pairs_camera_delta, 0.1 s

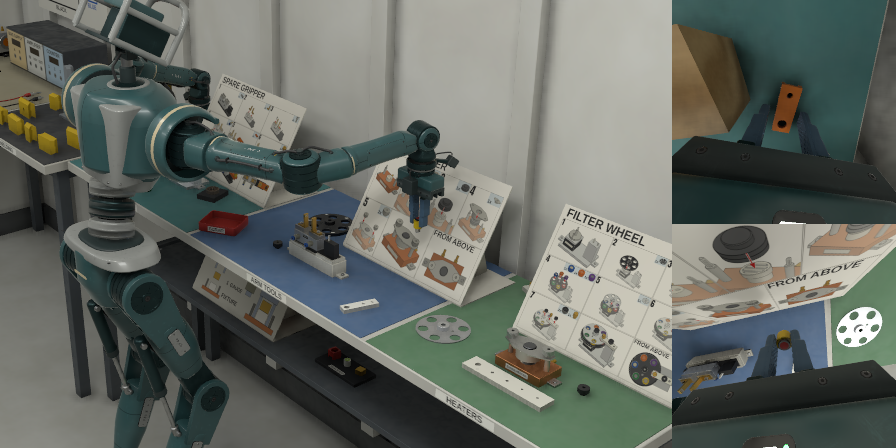R 194 -10 2475, -1 91 42, 65 33 -69, 20. L -428 -262 3370, 0 91 42, 95 -14 29, 40. Base. Camera 1193, 1 -91 -42

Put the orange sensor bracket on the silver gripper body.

R: position x=+0 y=+0 z=+0 grip=-19 | L: position x=+0 y=+0 z=+0 grip=-40 | base forward=+0 left=+0 turn_left=+0.0
